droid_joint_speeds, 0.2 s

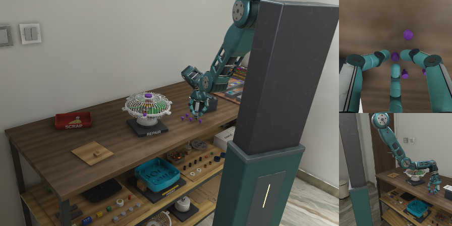R joints 3 23 63 -40 -89 -85, 496 -88 853, 0 0 -100, 10 100 0, 22, tips 0 -20 152, 17 10 153, -16 9 152. Torso joints 803. Base. Camera -718 627 1530, 82 -37 -44, -38 -92 7

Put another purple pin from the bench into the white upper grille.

[0.00, 0.04, -0.16, 0.00, 0.09, 0.08, 0.85, 0.000, 0.000, 0.000, 0.000, 0.000, 0.000, 0.000, 0.000, 0.000, 0.000, 0.000, 0.000, 0.00]
